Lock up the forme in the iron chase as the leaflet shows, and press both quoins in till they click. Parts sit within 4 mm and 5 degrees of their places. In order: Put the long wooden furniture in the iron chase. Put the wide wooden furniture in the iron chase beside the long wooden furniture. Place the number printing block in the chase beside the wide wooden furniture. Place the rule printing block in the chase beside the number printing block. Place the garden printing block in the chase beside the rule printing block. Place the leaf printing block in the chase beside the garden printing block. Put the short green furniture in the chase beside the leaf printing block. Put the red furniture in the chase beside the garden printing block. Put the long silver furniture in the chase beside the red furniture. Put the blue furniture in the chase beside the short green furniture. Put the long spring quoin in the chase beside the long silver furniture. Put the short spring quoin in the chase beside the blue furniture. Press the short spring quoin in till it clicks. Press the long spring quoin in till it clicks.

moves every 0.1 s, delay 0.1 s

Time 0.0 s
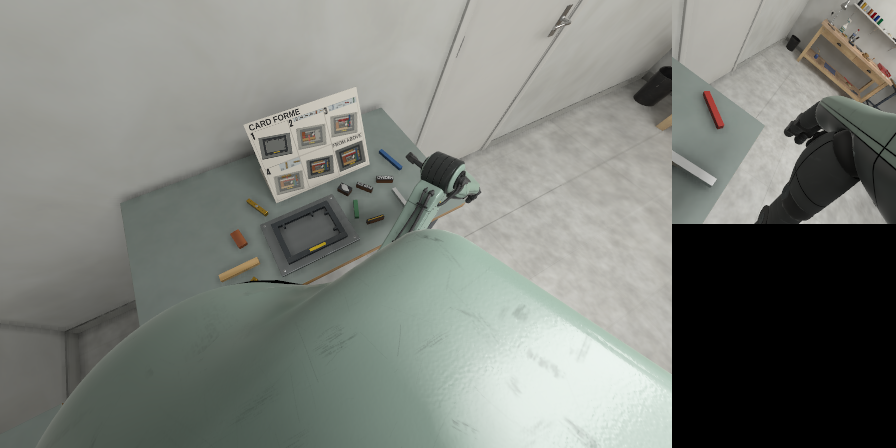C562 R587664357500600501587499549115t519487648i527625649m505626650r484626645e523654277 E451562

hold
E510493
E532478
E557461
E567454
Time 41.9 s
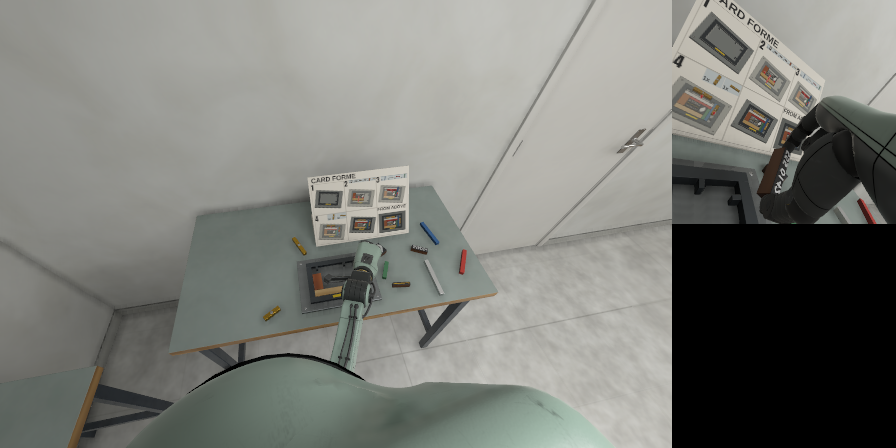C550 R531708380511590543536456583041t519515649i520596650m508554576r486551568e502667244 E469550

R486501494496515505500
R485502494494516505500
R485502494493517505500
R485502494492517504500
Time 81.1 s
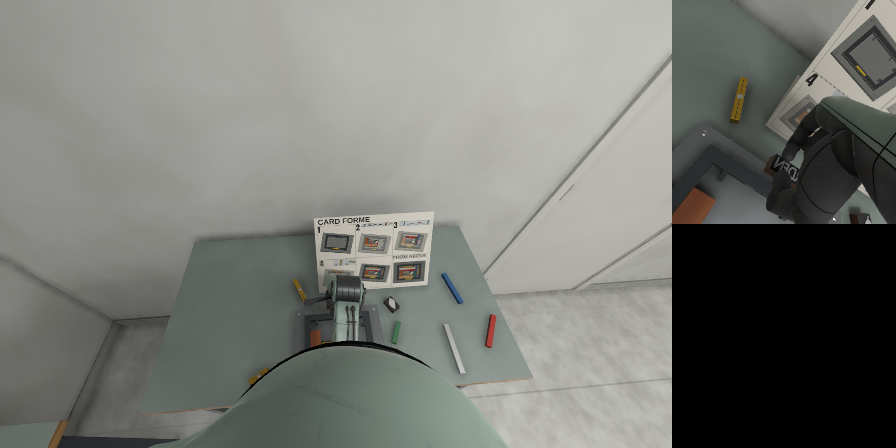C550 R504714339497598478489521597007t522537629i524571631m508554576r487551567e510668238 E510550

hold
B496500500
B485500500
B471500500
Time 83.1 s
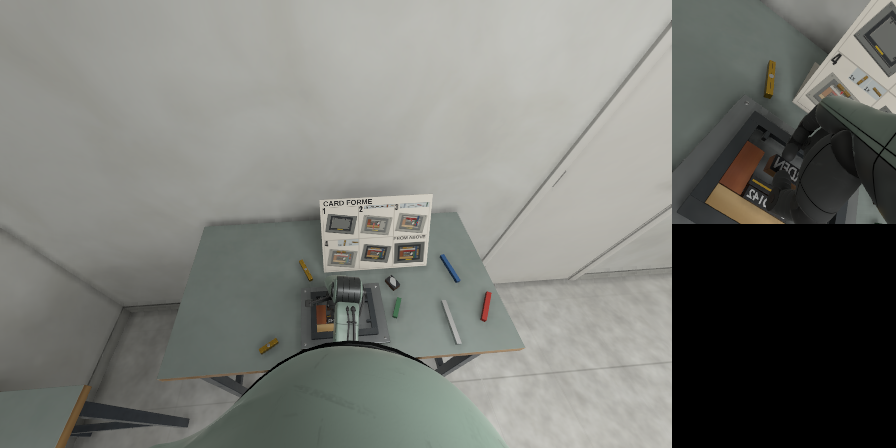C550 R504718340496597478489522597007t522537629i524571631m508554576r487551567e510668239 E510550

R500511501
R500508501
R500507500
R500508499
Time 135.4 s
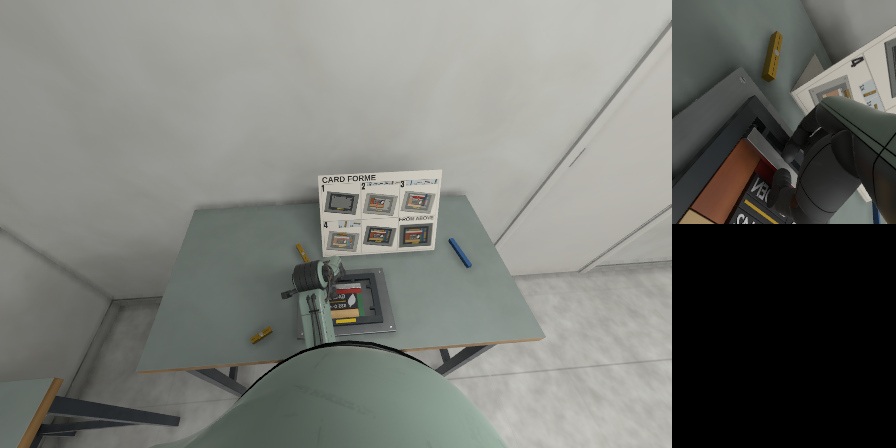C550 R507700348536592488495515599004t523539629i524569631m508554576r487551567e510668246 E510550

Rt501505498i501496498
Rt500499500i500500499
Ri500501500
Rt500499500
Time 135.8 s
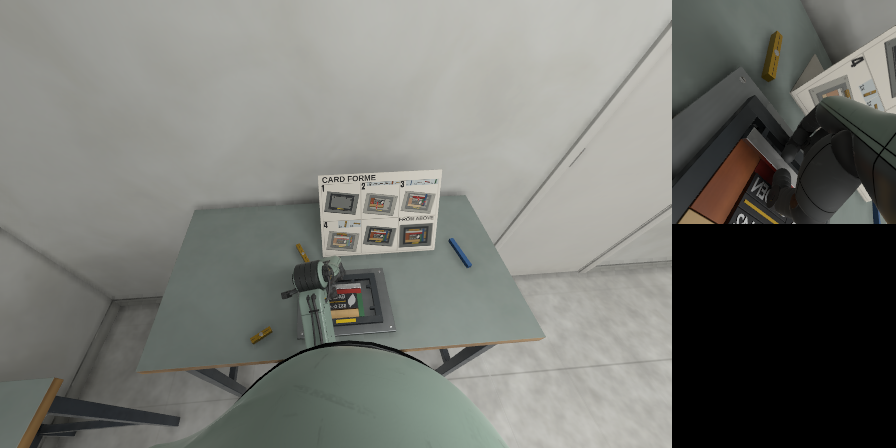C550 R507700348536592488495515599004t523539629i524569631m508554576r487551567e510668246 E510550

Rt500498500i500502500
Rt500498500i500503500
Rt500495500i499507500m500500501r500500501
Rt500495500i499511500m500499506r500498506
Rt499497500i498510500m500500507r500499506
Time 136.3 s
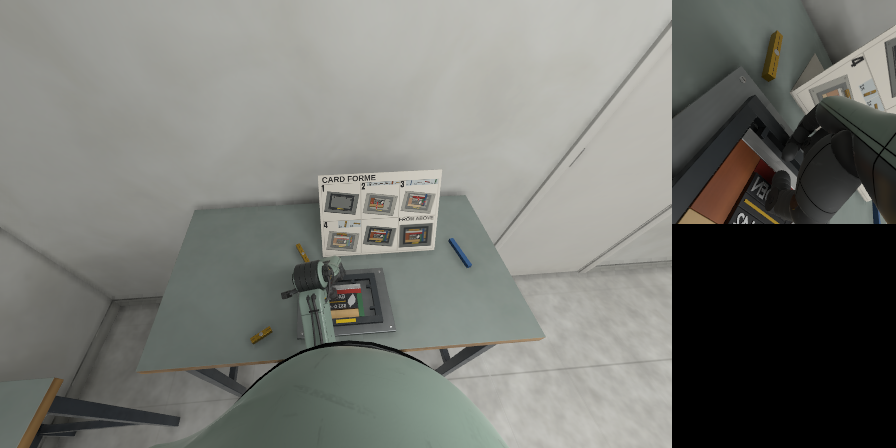C550 R507700348536592488495515599011t523534629i524575630m508553578r487551569e510668246 E510550

Rt499500500i499508500m500500507r500499506
Rm500500507r500499506
R500500501t500501500m500499506r500499506
R500495502m500499505
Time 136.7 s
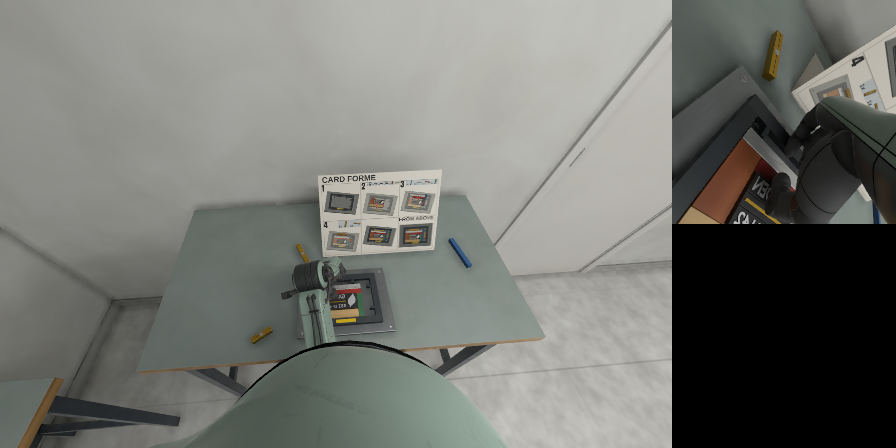C550 R507700348536592488495515599013t522534629i523579629m508553586r487549576e510668246 E510550

R501486502i499504502
R509478504503501503500i499502502
R521475506508503506500i500497500
R532479508512505509500i501495499
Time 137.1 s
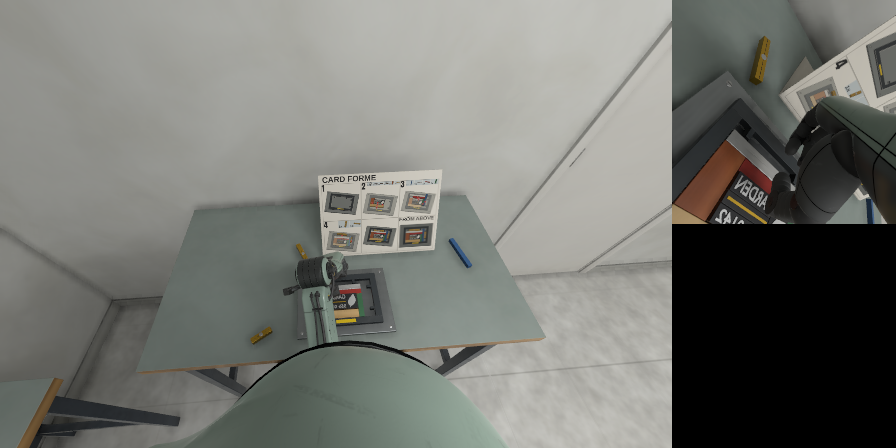C550 R510693349533594491495512599014t522534629i523583631m508552589r487549579e510667246 E510550

R537488509514507509500
R538495510516507508500i500498500
R537498510516508508500
R537499510516509507500
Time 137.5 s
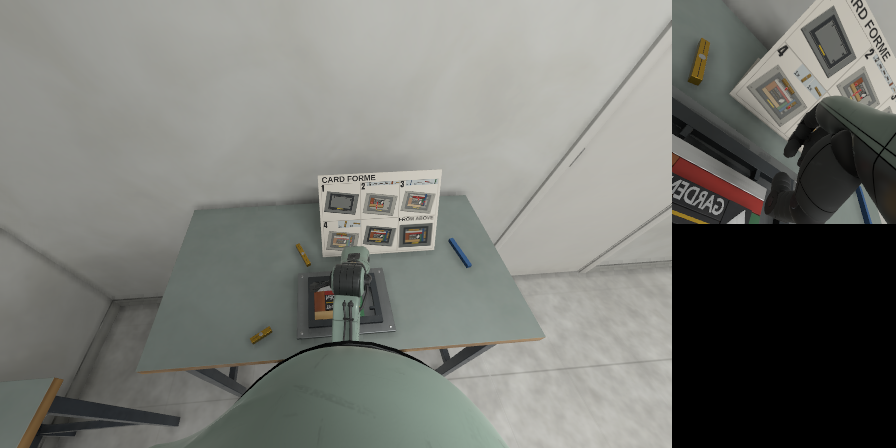C550 R525688354520598509505490599012t523535629i523578630m508552589r487549579e510668241 E510550

R537500510516509506500
R538501510515511504500
R539501511515512504500
R539501512514513503500
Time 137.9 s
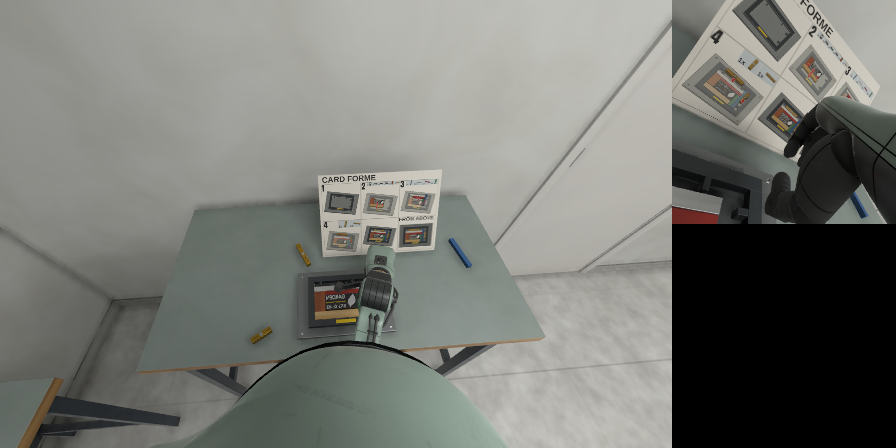C550 R541688360513595528522470593012t522535629i523578631m508552589r487549579e509667236 E510550

R540502513512515503500
R542502514510517503500
R543501515508518503500
R543501516505518503500
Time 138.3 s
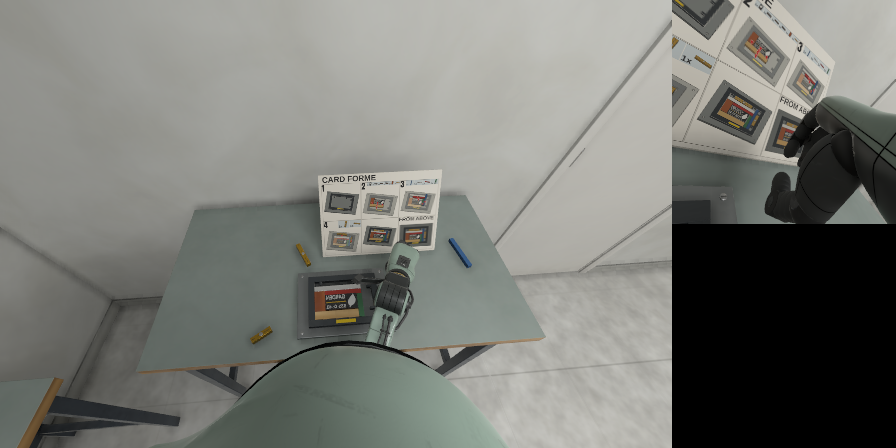C550 R560688366515590540544457579012t522535629i523578631m508552589r487549579e509668238 E510550

R544501517501518504500
R543501517499519505500
R542501517497519505500
R541501517494517506500
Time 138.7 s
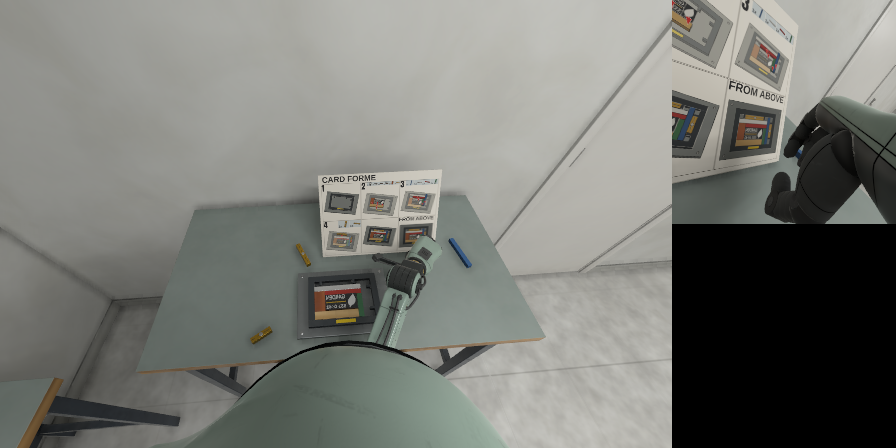C550 R579689373519591537567461563012t522535629i523578631m508552589r487549579e515667251 E510550

R541501517492516507500
R540501517492516507500
R540502517491515508500
R540502516490514508500
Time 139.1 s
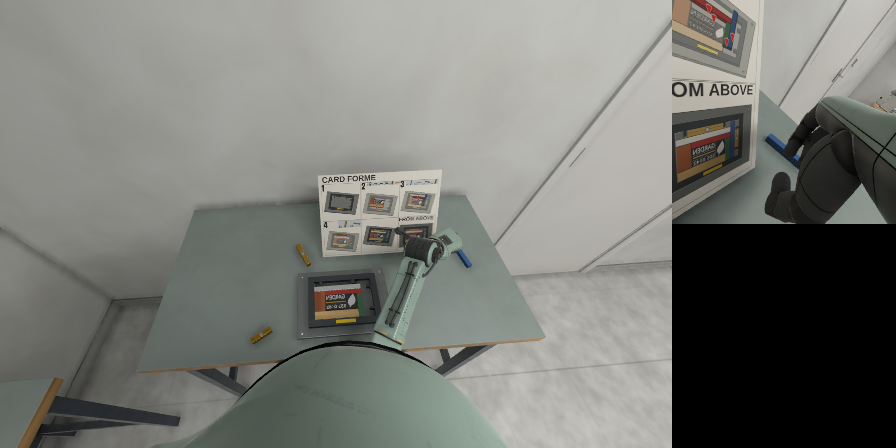C550 R597690380515596523584475548012t522535629i523578631m508552589r487549579e525662271 E510550

R538502515490512508500
R536503514491511508500
R533503513492509507500
R529504512493508505500
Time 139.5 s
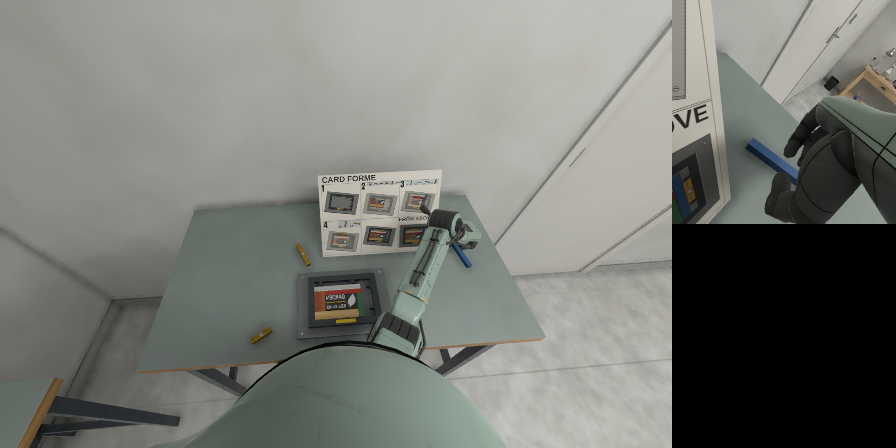C550 R613691386505600507594493535012t522535629i523578631m508552589r487549579e539650291 E510550

R522507509495506504500
R514510506497504502500
R506508502
R501503501
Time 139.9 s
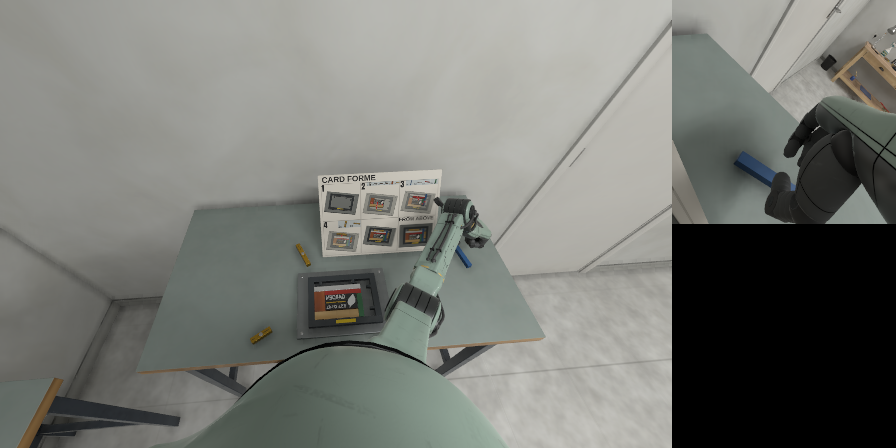C550 R621695389499600499596501527012t522535629i523578631m508552589r487549579e548638303 E510550

hold
hold
R500509500
R500517500
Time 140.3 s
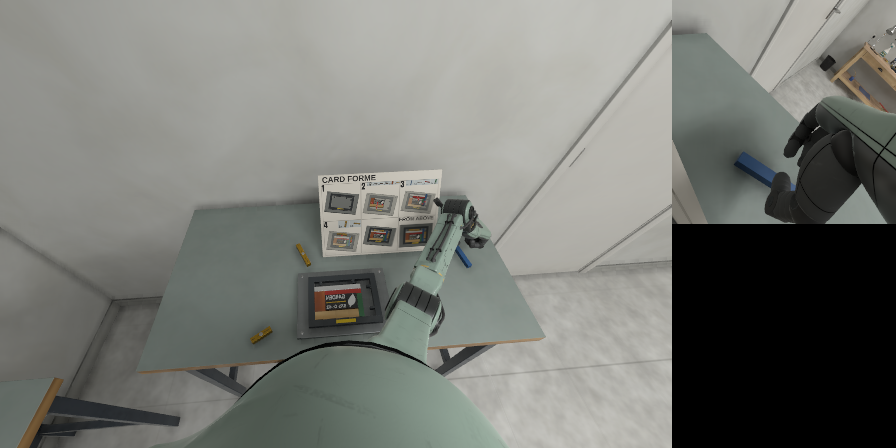C550 R622696389500600500596500527012t522535629i523578631m508552589r487549579e548637303 E510550

R500518500501500500500
R499516501
R499514500
R500510500
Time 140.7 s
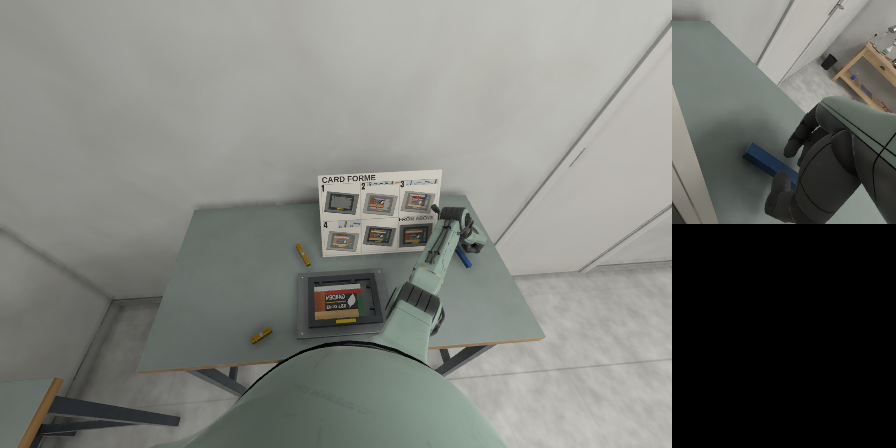C550 R621704389500600500596500527012t522535629i523578631m508552589r487549579e548637304 E510550

hold
R500501500
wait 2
Rt500502500i501496500
Rt500504500i501495500
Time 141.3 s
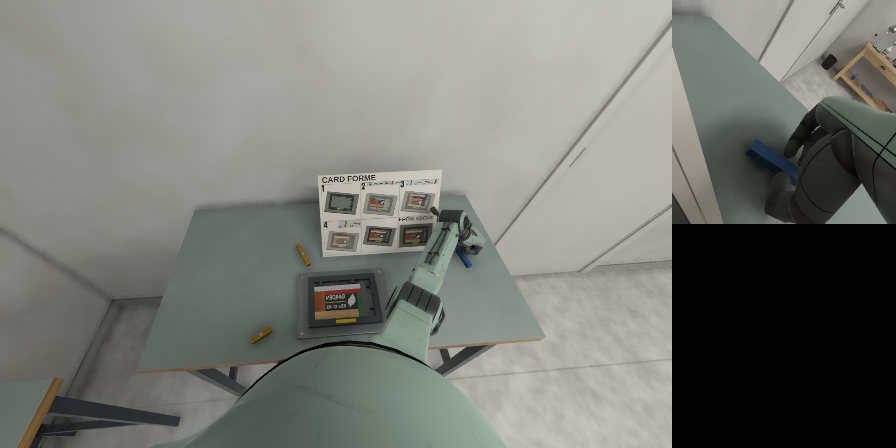C550 R621705389500600500596500527012t522535629i523578631m508552589r487549579e549637304 E510550

Ri501495500
Rt500503500i501495500
Ri500495500
Rt500502500i500495500
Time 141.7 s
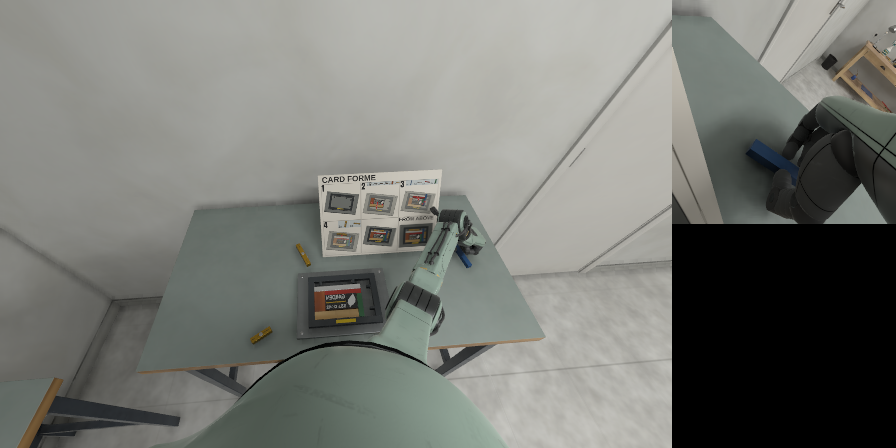C550 R621705389500600500596500527005t523538629i524573631m508552589r487549579e549637304 E510550

Rt500499499i500499499
Rt500501498i500497498m500500498r500500498
Rt500504497i501495496m500500496r500500496
Ri501495497
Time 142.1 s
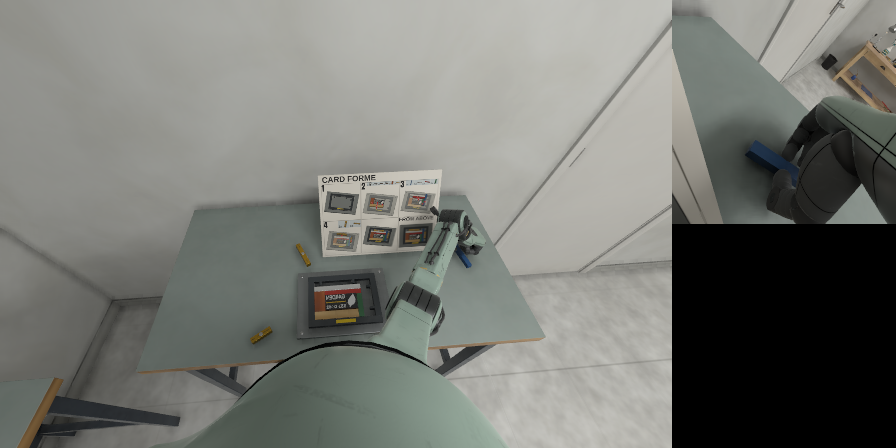C550 R621705389500600500596500527005t522538628i524571631m508552589r487549579e549637304 E510550

Rt501507498i501494498m500500496r500500497
Rm500500496r500500497
R500498500m500500496r500500497
R500494500m500500496r500500497
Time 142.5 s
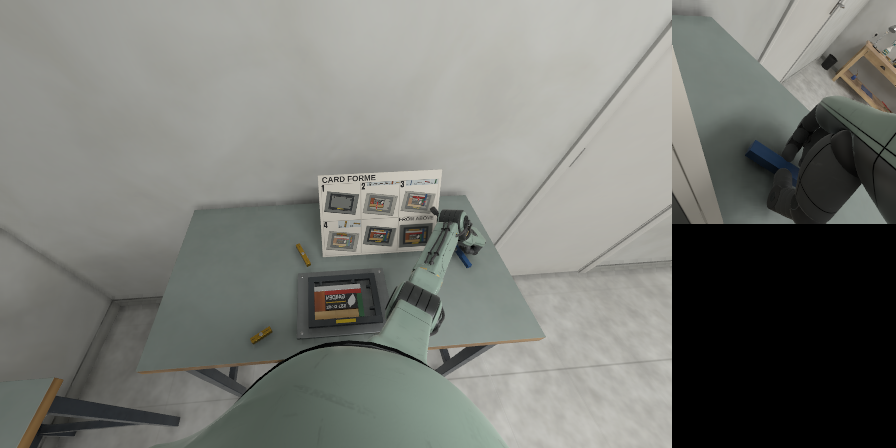C550 R621706389500600500596500527003t522539628i524570631m508552584r487549574e549637304 E510550

R500491500m500500496r500501497
R500488500
R500486500m500500497r500501497
R500486500
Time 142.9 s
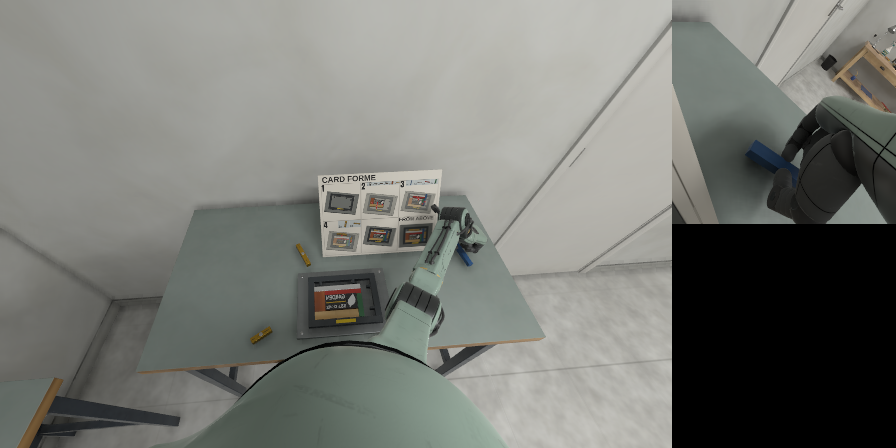C550 R621702389500600501596500527003t523539628i524570631m508552579r487550571e548638303 E510550

R500489499i501493497m500501498r500501497
hold
R500499500
hold
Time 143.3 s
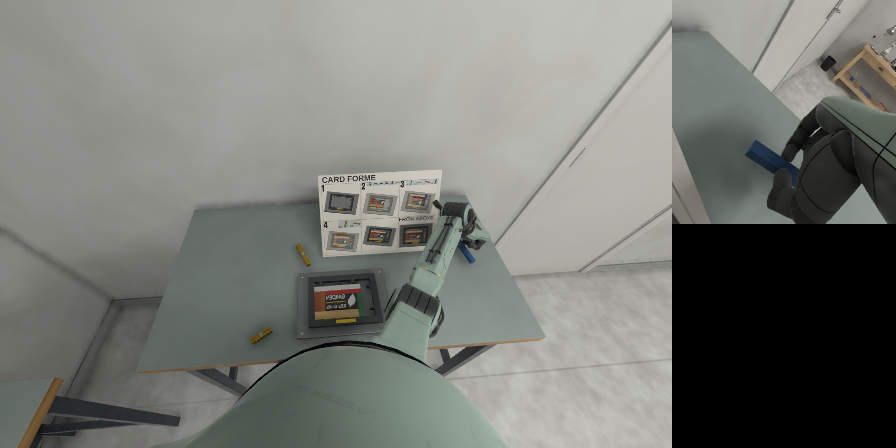C550 R621697389500600501596500527003t523539628i524570631m508553577r487551568e548638303 E510550

hold
R499498500
R499491500e500491500
R500482500e500481500
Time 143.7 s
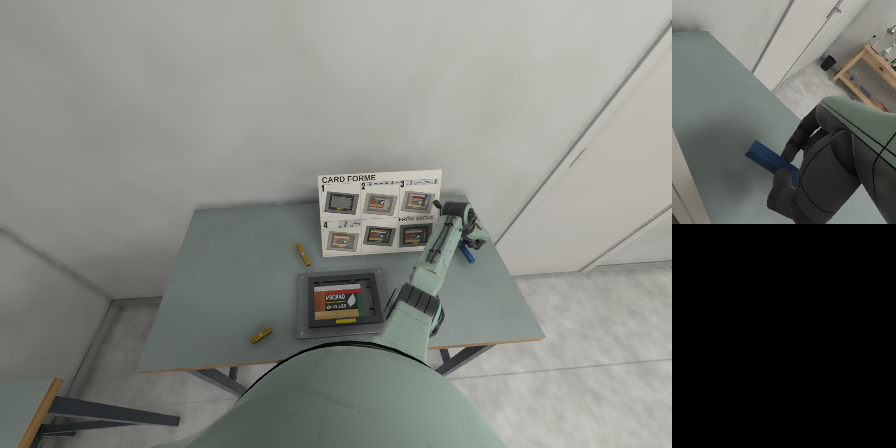C550 R621697389500600500596500527004t523539628i524569631m508553577r487551567e548637303 E510550

R500476500e501477500
R500477499e500478500
R500481499e501479500
R500488500e501484500
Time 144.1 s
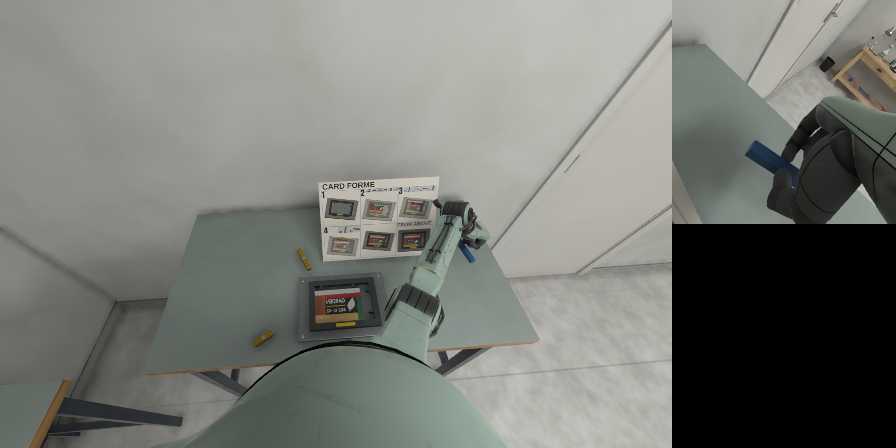C550 R621697389500600500596500527004t523539628i524569631m508553577r487551567e548638303 E510550

hold
hold
hold
hold
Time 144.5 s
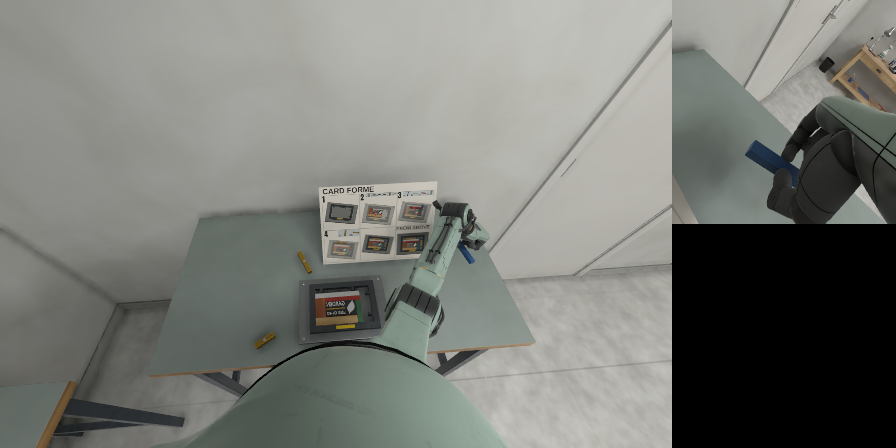C550 R621698389500600500596500527004t523539628i524569631m508553577r487551567e548638303 E510550

R491497495502500499500
R482495490505501497500
R475496487508501494500
R470497485510501493500
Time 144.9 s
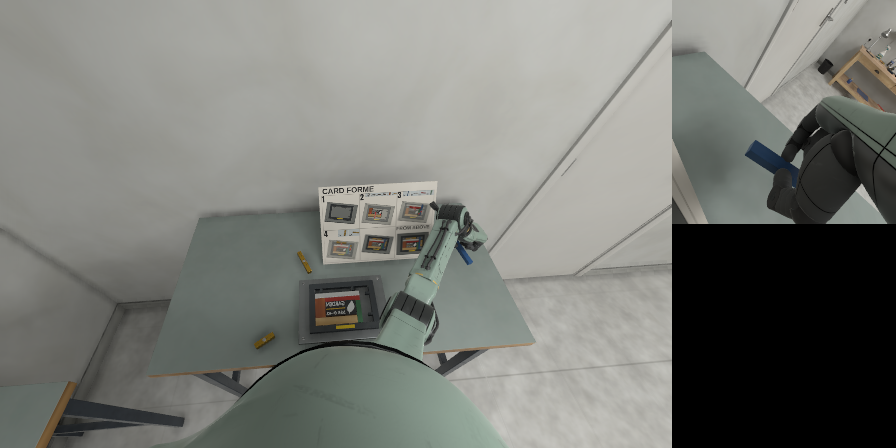C550 R617697387502600504596497527004t523539628i524569631m508553577r487551567e544643298 E510550

R467499483511502493500
R465499481512502493500
R462500479513502493500
R457501477514503493500
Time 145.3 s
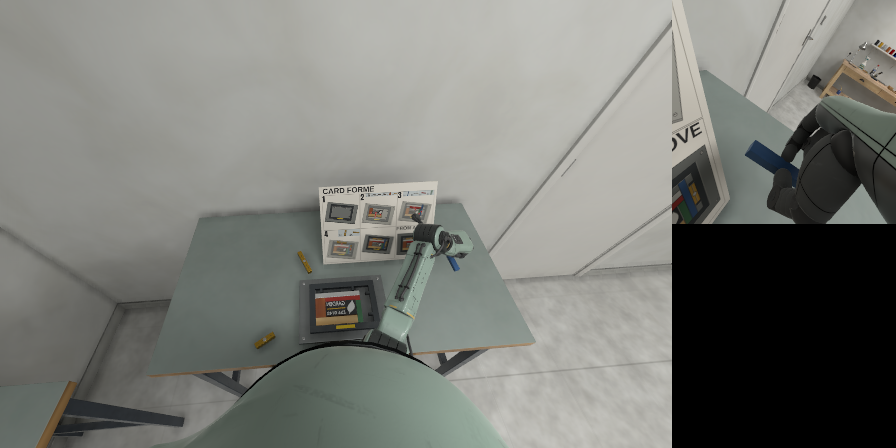C550 R605696380513597520596482523004t523539628i524569631m508553577r487551567e531657281 E510550

R453502476513503495500
R452502476511503497500
R453502477508503500500
R454504477503502503500
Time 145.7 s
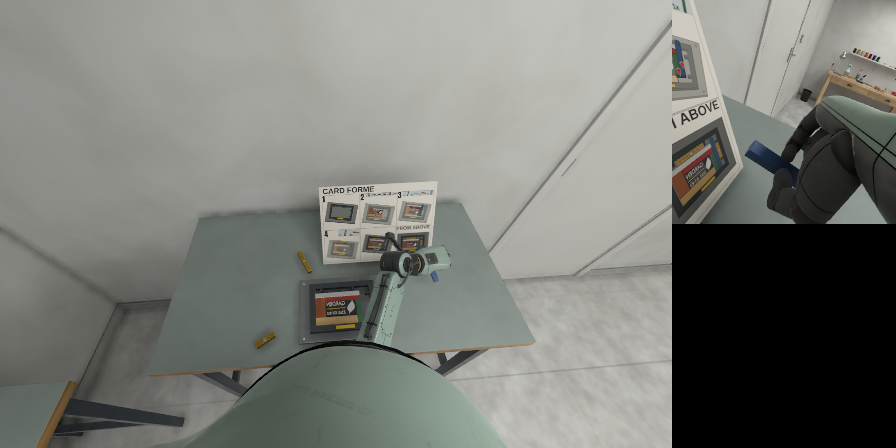C550 R586696371522590538595471514004t523539628i524569631m508553577r487551567e517666261 E510550

R455504477500502506500
R455503478496503508500
R454503479492502509500
R454504480489502511500
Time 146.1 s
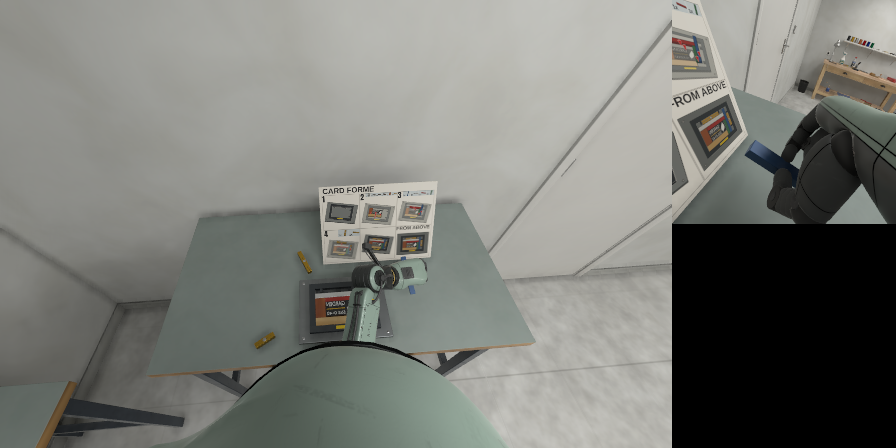C550 R565697360517591538597478509004t523539628i524569631m508553577r487551567e511667248 E510550

R455505480487502512500
R456506481486501511500
R457508482485501510500
R462510483486501509500
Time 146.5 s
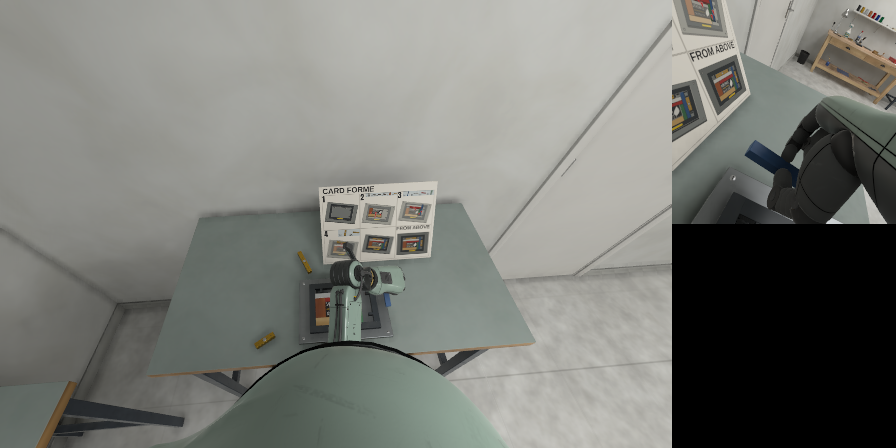C550 R545700350504598521599494509004t523539628i524569631m508553577r487551567e510667248 E510550

R469513487488500507500
R481515492492500505500
R492514497
R498509499
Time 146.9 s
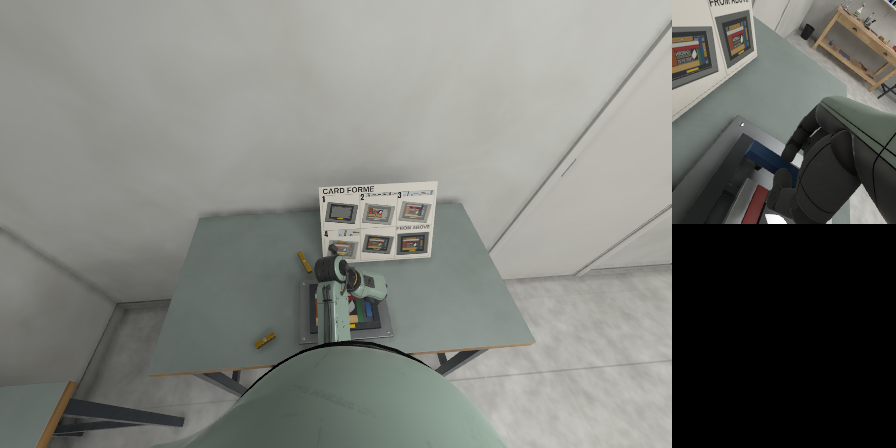C550 R532706343495600505600505507004t523539628i524569631m508553577r487551567e510667250 E510550

hold
hold
hold
R499502501500500499500
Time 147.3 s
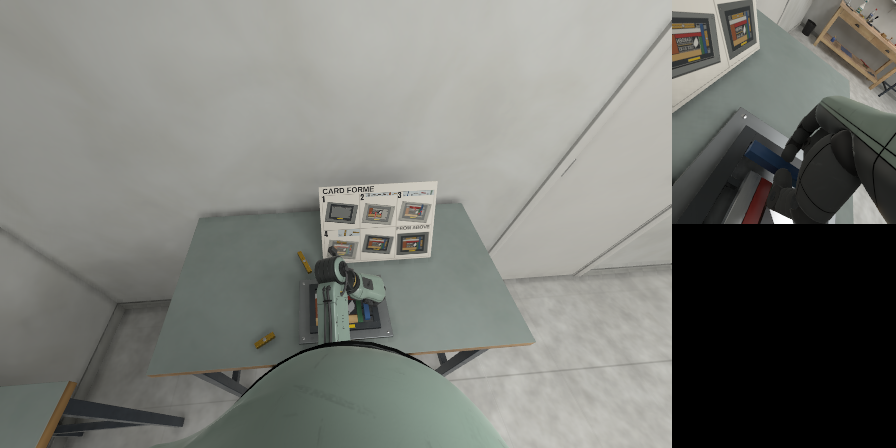C550 R531708343494600504600505508004t523539628i524569631m508553577r487551567e510667250 E510550

R499505501500500498500
R499508500
R500510499
R500507498
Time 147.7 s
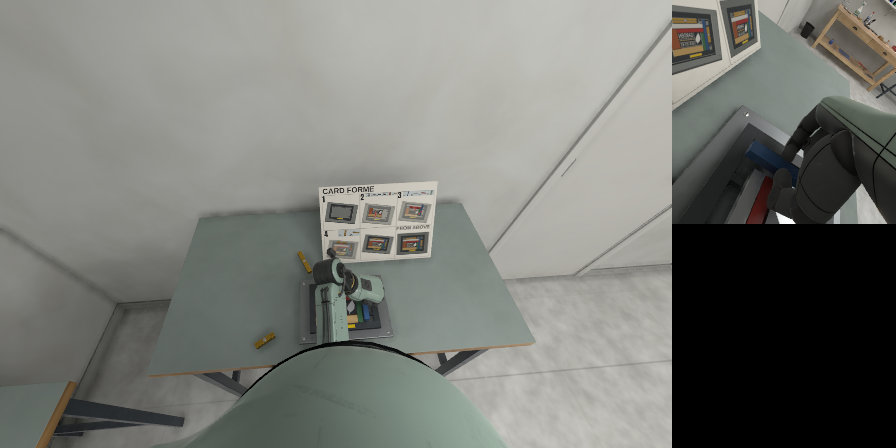C550 R531710343496600504600504508004t523539628i524569631m508553577r487551567e510667250 E510550

R500502498
R500500499t500506499i502493496m500501499r500501500
R500501500
R500502500
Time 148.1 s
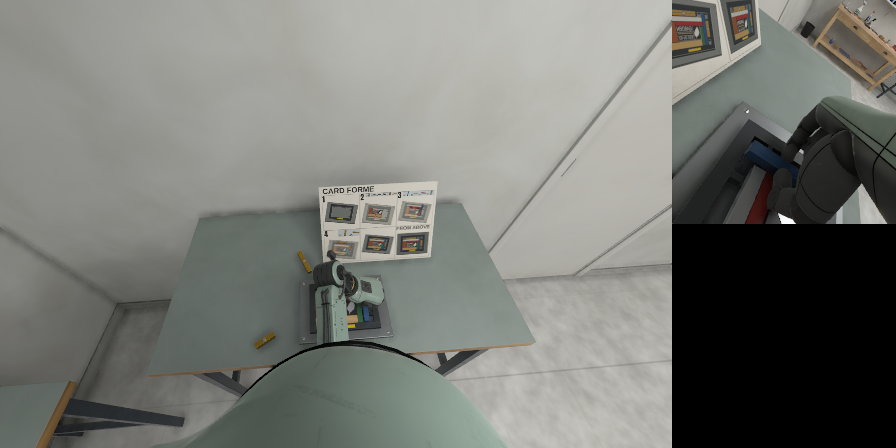C550 R531712343496600504600504508004t522539629i525569631m508554576r487552567e510667249 E510550

R500502500
R499501500
R497500500
hold
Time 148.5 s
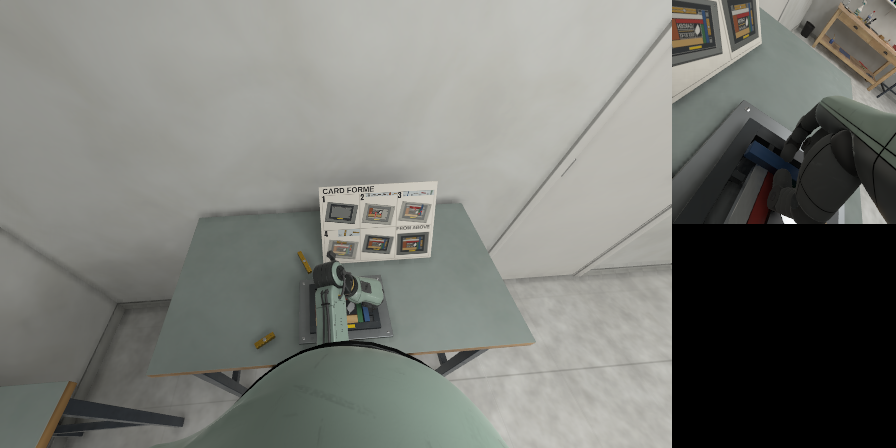C550 R531713343496600504600504508004t522539629i525569631m508554576r487552567e510667249 E510550

R499500500
hold
hold
Rt500503499i500496498
Rt500499500i500499500
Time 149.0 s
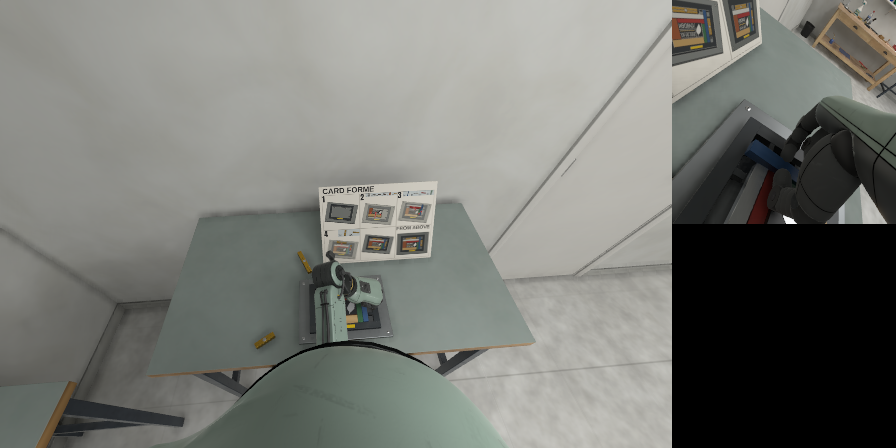C550 R530713343496600504600504507004t522539629i525569631m508554576r487552567e510667249 E510550

Ri500501500
Rt500499500
Rt500499500i500502500
hold
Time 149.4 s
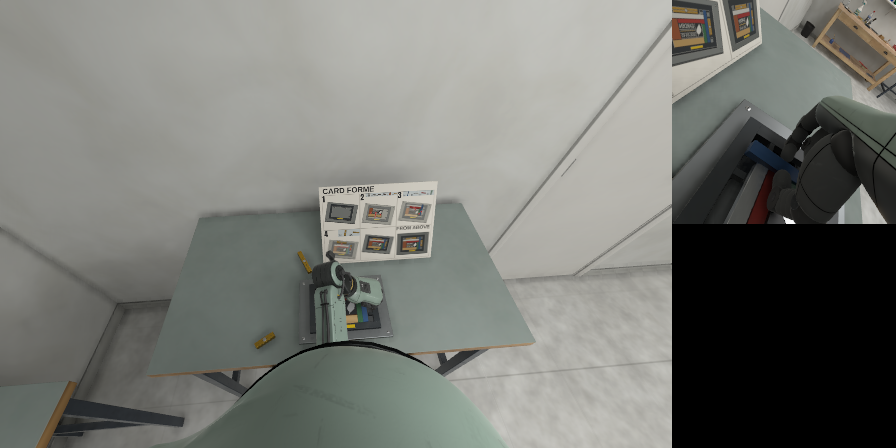C550 R530713343496600504600504508006t522538629i525570631m508554576r487552567e510667249 E510550

Rt500495500i500504500
Rt500496500
Rt500496500
hold
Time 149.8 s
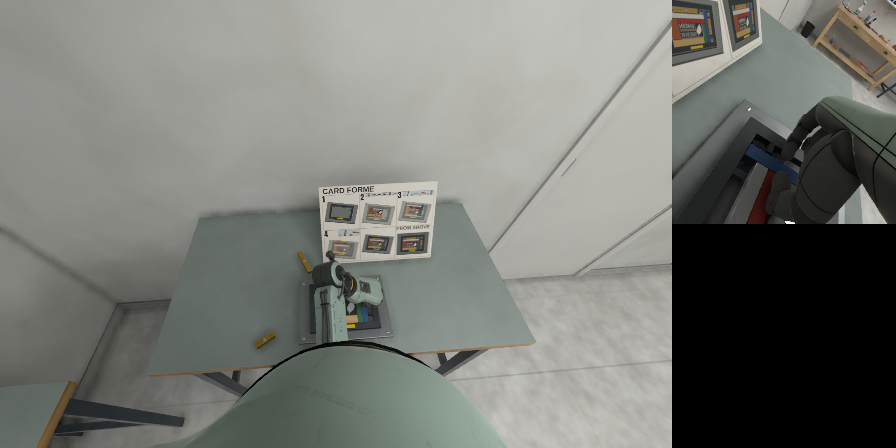C550 R530712343496600504600504508010t522535629i525574631m508554576r487552567e510667249 E510550

hold
hold
R500498500
R500494500
R500490500t500501500i499501499m500499503r500499503
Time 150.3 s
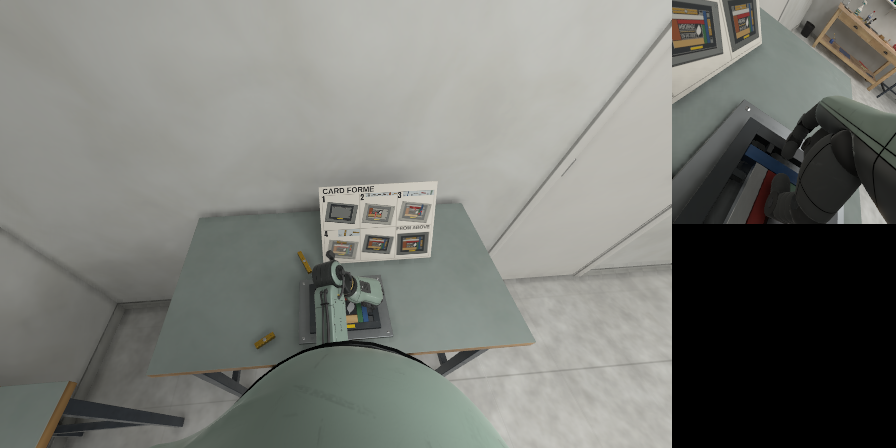C550 R530711343496600504600504508013t522533629i525575631m508554576r487552567e510667249 E510550

R500488500t500503500m500499507r500499506
R500487500r500499506
R500487500m500500507r500499507
R500490500t500502499m500500507r500499506
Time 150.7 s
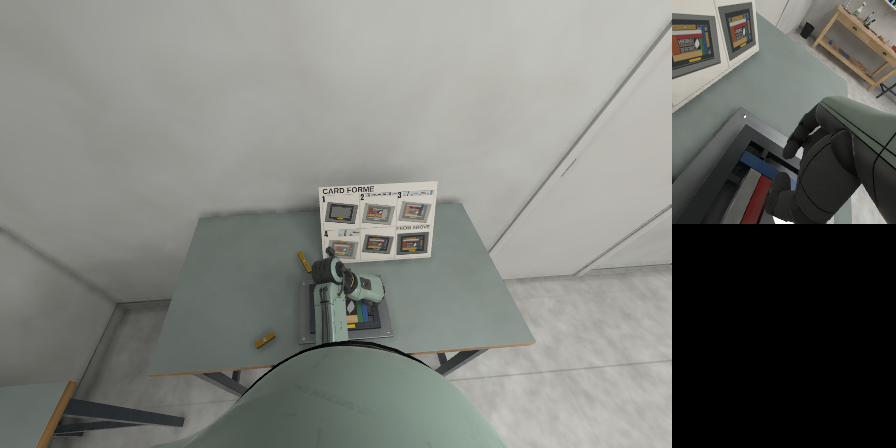C550 R530706343496600504600504508010t522536629i524576630m508553583r487551574e510667250 E510550

Rm500499506r500498505
Rr500498503
Rm500500502r500499502
hold
R497497502501500500500t500498500i499502500
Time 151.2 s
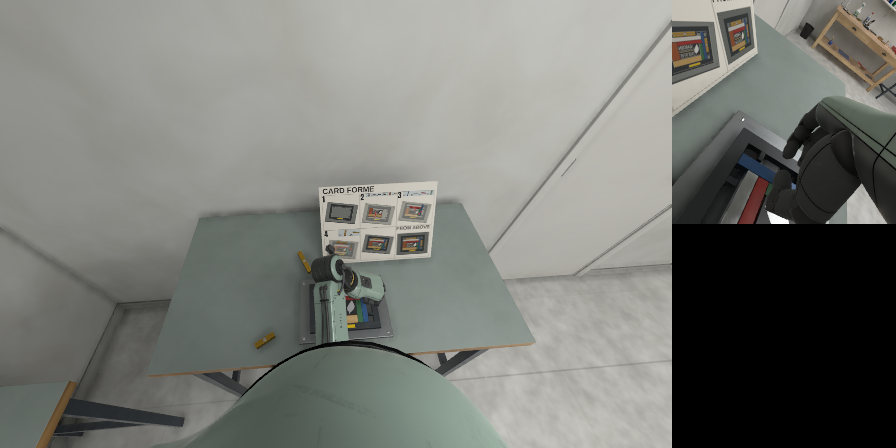C550 R530705343496600504600504508008t522537628i524576630m508552589r487548579e510667251 E510550

R491491506503499499500
R482489512507497497500
R473492518511495496500
R467495521514494497500
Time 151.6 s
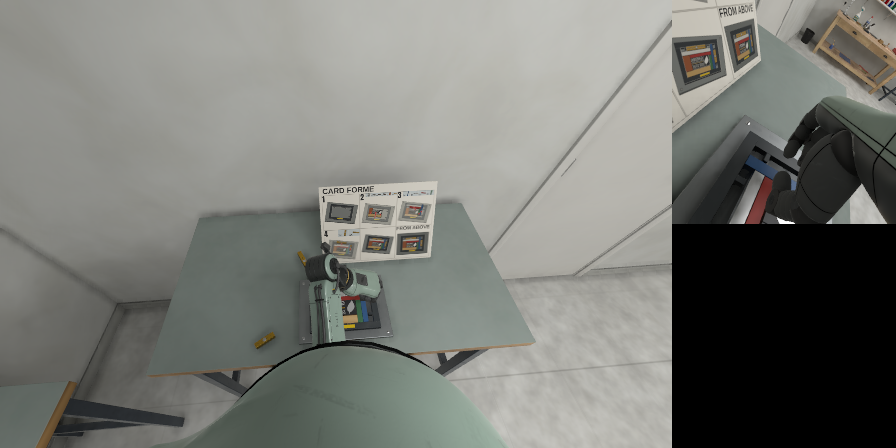C550 R525701347499599512599500511011t522536628i523578630m508553589r487549580e509667250 E510550

R466497522516493497500
R465499524515491498500
R462500527513489500500
R460501530507488500500
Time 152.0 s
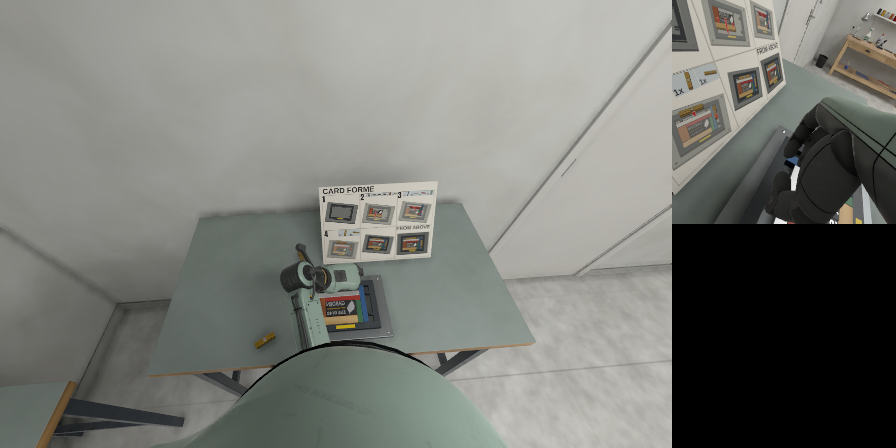C550 R511700357501595531598493520011t522535628i523578630m508553589r487549580e508667249 E510550

R460502531498488499500
R463502530490490498500
R469502526485492497500
R475501522484493496500
